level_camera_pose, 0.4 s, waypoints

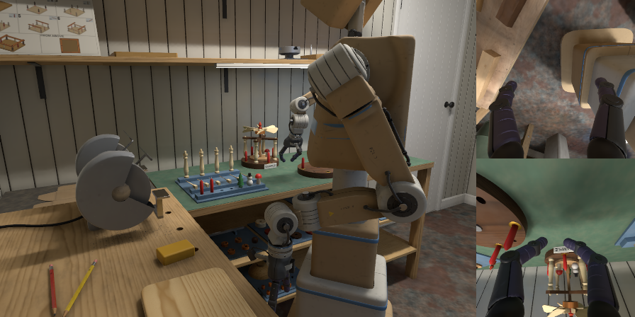R 244 392 1539, -12 87 47, -98 -2 -22, 26, tips 0 -22 146, 0 21 146. L 96 558 696, 0 100 0, 40 0 92, 126, tips 0 75 146, 0 -74 147. Base. Camera 1263, 0 24 97, 100 1 0
R561598635488587547402498478026t500500500i500500500 L524640424500600500540500592126t500500500i500500500 B500500500

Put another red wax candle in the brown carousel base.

R522594620468587538422499437026
